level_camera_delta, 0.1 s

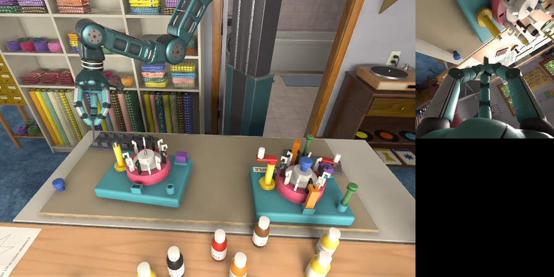R -338 353 566, 5 75 -66, 39 -63 -67, 1, tips 0 -8 152, 9 5 152, -8 4 152. Base. Camera 559, 0 59 80, 100 0 0

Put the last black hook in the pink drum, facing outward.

R500484464488539479499t500507496i489494494m510494494 B500500500
